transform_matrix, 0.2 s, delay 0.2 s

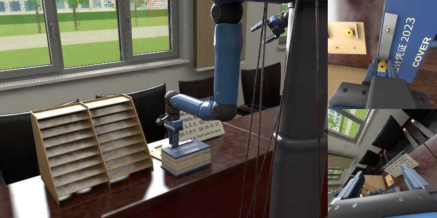R 589 -87 1356, 49 70 -51, 25 -68 -69, 94. L 342 397 882, 0 0 -100, -88 -48 0, 25. Base. Camera -1108 517 1509, 95 -5 -30, -6 -100 -3
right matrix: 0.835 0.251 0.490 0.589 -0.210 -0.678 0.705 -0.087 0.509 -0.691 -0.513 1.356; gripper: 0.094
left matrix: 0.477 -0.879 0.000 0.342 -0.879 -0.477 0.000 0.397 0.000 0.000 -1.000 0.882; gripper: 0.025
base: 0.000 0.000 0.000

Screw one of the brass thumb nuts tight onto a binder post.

left matrix: -0.371 -0.929 0.000 0.342 -0.929 0.371 0.000 0.397 0.000 0.000 -1.000 0.882; gripper: 0.019
